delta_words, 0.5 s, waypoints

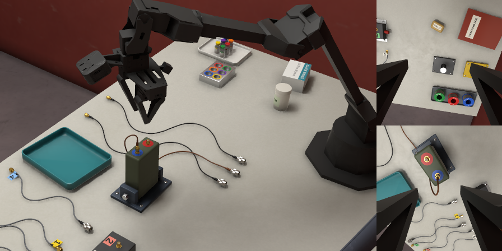R -48 699 958, 1 100 -1, 47 -1 -88, 45. L -300 615 437, 6 100 4, -48 7 -88, 66. Camera 1734, 4 60 80, 100 -6 0

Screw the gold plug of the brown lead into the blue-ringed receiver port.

R right 4 up 10 away 1 tipright 1 L tipaway 0
